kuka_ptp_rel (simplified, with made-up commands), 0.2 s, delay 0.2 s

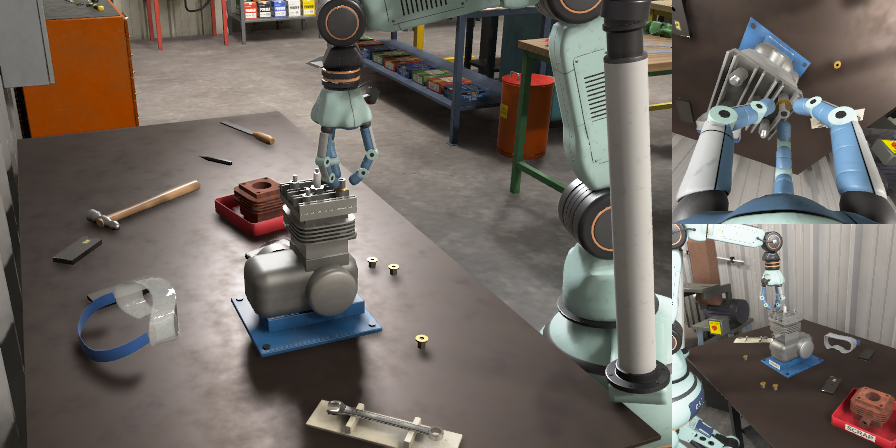R joints -23 -1 95 -4 77 -112, 373 145 271, 0 0 -100, -71 71 0, 24, tips 0 -20 146, 17 10 146, -17 10 146. Torso joints 207. Base. Camera -22 1242 711, 32 -86 -41, -94 -34 0

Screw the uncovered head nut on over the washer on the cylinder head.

PTP_REL {A1 0.00, A2 0.04, A3 -0.01, A4 0.01, A5 -0.01, A6 -1.19}
GRIP(14.0)
SET_thumb({thumb_x 0.0, thumb_y 2.6, thumb_z 0.0})
SET_index({index_x -1.9, index_y -0.6, index_z 0.1})
SET_middle({middle_x 1.0, middle_y -0.5, middle_z 0.1})
